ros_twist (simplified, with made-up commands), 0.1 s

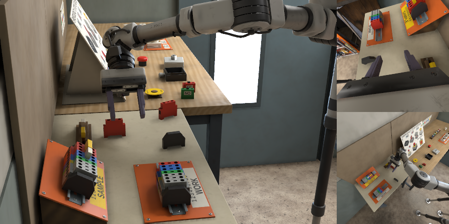R 817 223 82, -9 78 -62, 99 11 -1, 61. Base. Camera 811 1336 539, -8 -92 -38, -100 8 1

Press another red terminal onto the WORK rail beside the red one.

twist: {linear: {x: 0.080, y: -0.168, z: -0.006}, angular: {x: -0.06, y: -0.02, z: 0.04}}
gripper: {position: 0.061}
cmd_vel: {linear: {x: 0.000, y: 0.000}, angular: {z: 0.00}}
